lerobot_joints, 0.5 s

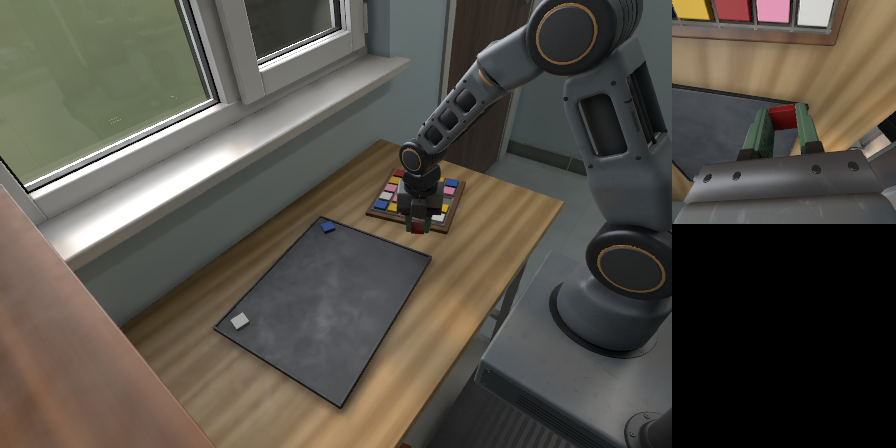R joints 5 26 121 1 34 54, 440 -34 80, -1 1 -100, -87 -49 0, 29. Torso joints 479. Base. Camera 106 545 689, 54 -51 -67, -75 -66 -9
{"j1.pos": 5.4, "j2.pos": 25.6, "j3.pos": 121.1, "j4.pos": 1.3, "j5.pos": 33.7, "j6.pos": 54.2, "grip.pos": 31, "t1.pos": 478.6, "forward.pos": 0.0, "left.pos": 0.0, "turn_left.pos": 0.0}

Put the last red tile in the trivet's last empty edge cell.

{"j1.pos": 21.7, "j2.pos": 32.0, "j3.pos": 110.7, "j4.pos": 0.5, "j5.pos": 37.7, "j6.pos": 47.6, "grip.pos": 26, "t1.pos": 478.6, "forward.pos": 0.0, "left.pos": 0.0, "turn_left.pos": 0.0}
